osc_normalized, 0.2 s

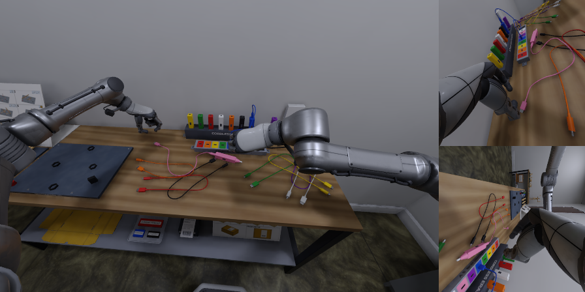R 550 -29 188, 69 25 -68, -34 94 0, 15, tips 15 29 134, 17 73 136, 6 47 80, -11 44 72. L 716 372 96, -1 0 -100, -42 91 0, 13, tips 16 -30 122, 18 -72 124, 7 -47 80, -11 -43 71. Base. Head 4 42. Camera 139 7 556, 74 5 -68, 7 -100 0

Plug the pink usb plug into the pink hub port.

[0.003, 0.302, -0.003, 0.000, 0.000, 0.000, 0.72, 0.000, 0.000, 0.000, 0.000, 0.000, 0.000, 0.000, 0.000, 0.000, 0.000, 0.000, 0.000, 0.035, 0.036, -0.005, 0.001, -0.003, 0.227, 0.75, 0.000, 0.000, 0.000, 0.000, 0.000, 0.000, 0.000, 0.000, 0.000, 0.000, 0.000, 0.000, 0.000, 0.000, 0.000, 0.000, 0.000]
